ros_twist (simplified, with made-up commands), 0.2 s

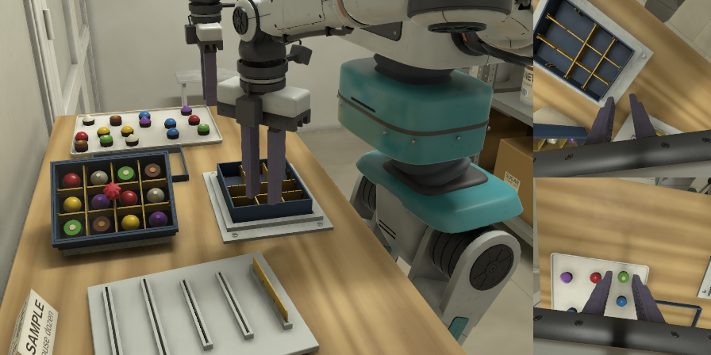R 323 -334 87, 0 0 -100, 14 99 0, 37. L 375 118 81, -1 0 -100, -58 82 0, 28. Base. Camera 647 807 475, -33 -83 -45, -93 37 0

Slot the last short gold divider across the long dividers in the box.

right_twist: {linear: {x: 0.000, y: 0.000, z: 0.000}, angular: {x: 0.00, y: 0.00, z: 0.00}}
right_gripper: {position: 0.037}
left_twist: {linear: {x: 0.038, y: 0.109, z: -0.001}, angular: {x: 0.01, y: 0.00, z: 0.65}}
left_gripper: {position: 0.028}
cmd_vel: {linear: {x: 0.000, y: 0.000}, angular: {z: 0.00}}
